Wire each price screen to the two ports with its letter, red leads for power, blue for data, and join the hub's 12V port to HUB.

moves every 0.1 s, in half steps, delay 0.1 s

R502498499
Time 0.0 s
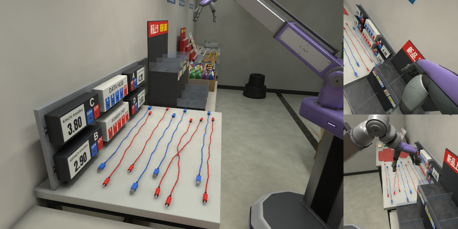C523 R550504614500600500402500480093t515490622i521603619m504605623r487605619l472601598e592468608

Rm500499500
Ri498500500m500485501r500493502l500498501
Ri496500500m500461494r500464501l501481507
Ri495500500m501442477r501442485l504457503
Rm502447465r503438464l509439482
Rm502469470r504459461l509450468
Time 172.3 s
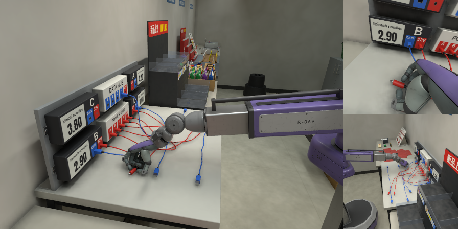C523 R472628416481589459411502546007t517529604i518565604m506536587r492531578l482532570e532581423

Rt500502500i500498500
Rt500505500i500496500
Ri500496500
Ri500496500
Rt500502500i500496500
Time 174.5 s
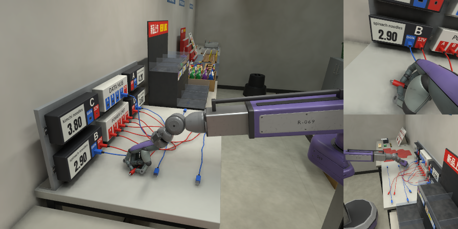C523 R472628415481589459412503547000t518536604i519558604m507532572r492528565l483531557e533580422

R495430507500524500500t500502498i501496498m500500498r500501498
R490426513500532500500t499501498i500497498m501500500l501500501
R486432518500536500500i501497498m500500502r499501500l501500503
R483442524500538500500t500502498i501496497
R481448525500540497500t500503498i501495497m500500501r499500499l501500502
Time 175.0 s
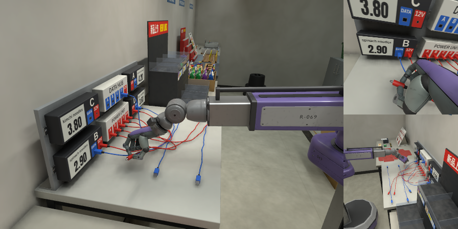C523 R470612419472589464425503566000t518536603i519559604m507532572r492529565l483531558e531566417

R481450525500542497500i501494497m500500499l501500500
R483450526500542500500t500504498i501494497m500500498r500500497
R481448525500540500500t500504497i501493496l500500499
R481450525500540500500
R480450526500540500500m500500499
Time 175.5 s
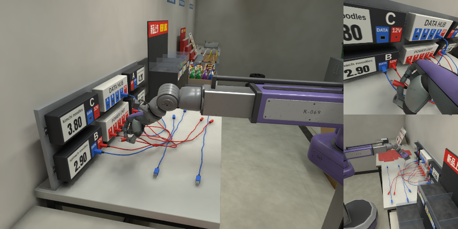C523 R464599425462589476453504588000t518536604i519558604m507532571r492529565l483531557e523555412

R480450526500540500500
R481450525499540498500
R479452525500540497500
R475456523500540497500
R466470522500540500500
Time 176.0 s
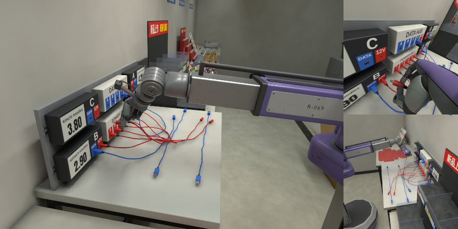C523 R459587432457590490487505599000t518536604i519558604m507532570r492529564l482531557e511545409

R457480519500542500500
R452494517500536500500t500503498i501495497l501500500
R456502512499528498500t500501498i501497498
R472504507500518500500t500500499m500500502l501500502
R488500502m500500504r500500501l501500503
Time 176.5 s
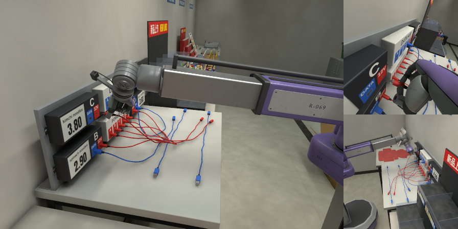C523 R448585437456590502517506598000t518536604i519559604m507532570r492529564l483531557e493543407

Rm500501505r500500502l501500504
Rt500501499i500497499r500500502l501500504
hold
R498498501499498498500t500503498i500496498m500500501r499500501
R491496505499498496500t500505497i501494496m500500499r499500498l501500500
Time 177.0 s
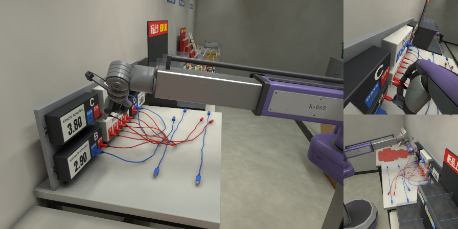C523 R447585437456590504519505598000t518536604i519559604m507533575r492529568l483531560e492543407

R483496508499496493500m500499497r500500497l501500499
R485496507t500506497i501493496m500499496r500500496l501500498
R490498503i501493497r500500496
R494498502m500500498l500501499
R496498501m500500498
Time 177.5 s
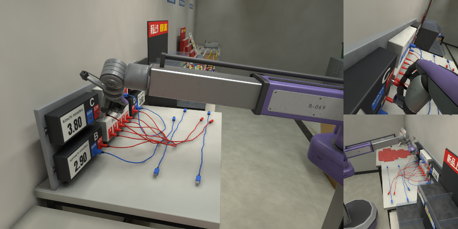C523 R444585438459591502517505598000t517536604i519558603m507532572r492529565l483530558e488542408

R497498502t501506496
R496498501t502508495i502492495l501500500
Rt502509494i502490494
Rt503510493i502489493
Rt503512493i502488493
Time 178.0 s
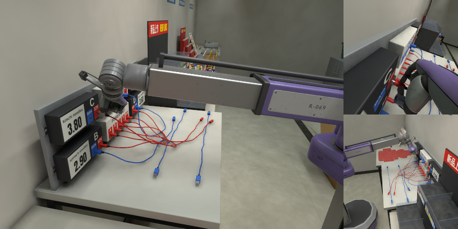C523 R443585438459591502517505598000t516537604i519558603m507532570r492529564l483531557e487542408

Rt503513492i502487492
Rt503514490
hold
hold
R500498503
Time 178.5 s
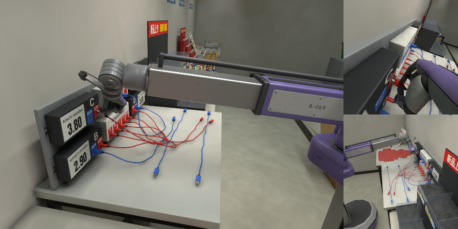C523 R443585438459591502517505598000t517537604i519557603m507532570r492529564l483531557e487542408

hold
hold
R497498502t504517488i504485490m500500501
R492498503t505524480i505479482l501500501
R490500503t505525479i506478481
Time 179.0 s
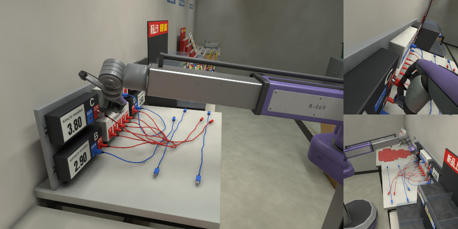C523 R443585438459591502517505598000t517537604i519557603m507532570r492529564l483531557e487542409

R488500502t506527477i506477480
R487500503m500500499l501500500
R484498502499500498500
R484498502
R484498502
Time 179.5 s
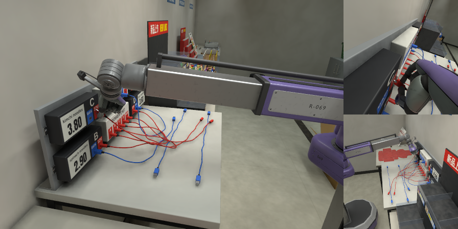C523 R441585438459591502517505598000t514538604i519558604m507532570r492529564l483531557e485542409

R485500504
R485500504
R485500504
R487500503
R487500503
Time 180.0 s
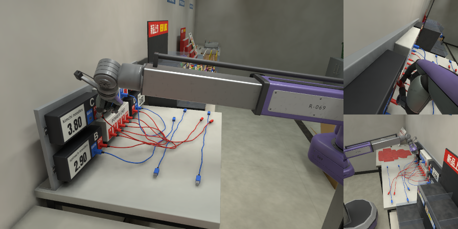C523 R439585439459591502517505598000t512538604i519558604m507532570r492529564l483531557e483542409

hold
hold
Rt510525479i506475477
R490500503
hold
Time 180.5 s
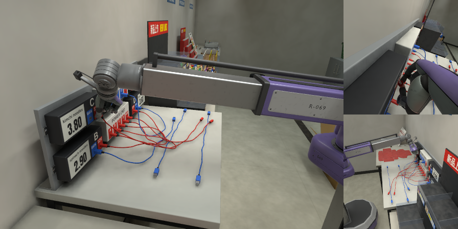C523 R439585439459591502517505598000t511538604i519558604m507532570r492529564l483531557e483542409

hold
R491498502
hold
hold
hold
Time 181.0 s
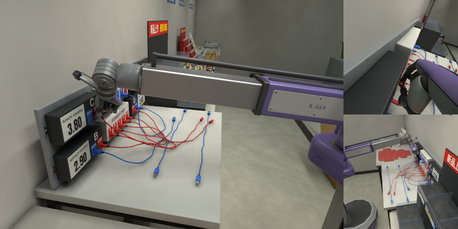C523 R439585439459591502517505598000t509539603i519557604m507532570r492529564l483531557e482542409

hold
R500500500t512521484i505478481r500500498
R509500498t512517487i504481485
R516498498t511514490i503484488
R520498497t510512492i503486490
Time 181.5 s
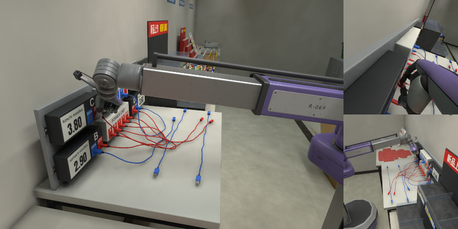C523 R440585439459591502517505598000t511539604i519557604m507532570r492529564l483531556e484542409

R523496497t507508494i502490493
R524496499t505504496i501494496l501500500
R524496499t502504496
R522496498r499500499l500500501
R516496498t501504497i500494497m500500501r499500500
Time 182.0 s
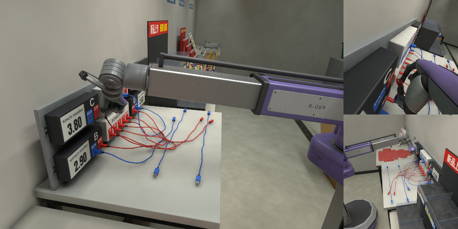C523 R445585438460591502517505598000t517536605i520558604m507532570r493529563l483531556e489542408

Rm500500502l501500502
R503498500l501500502
Rt500505496m500501502r500501500l501500503
Rm500501502r500501500
R512500496500494500500t500504497r500501500
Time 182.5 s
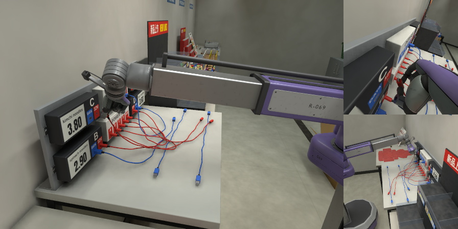C523 R446585438460592502517505598000t516536605i519558604m507533572r492529565l483531558e490542408

R527502486501482502500m500500502r499500500l501500502
R543504476501470502500r499500500
R550506470500464503500m500500502r500500501l501500502
R551510467500462503500i501495498l501501502
R546516468500460503500
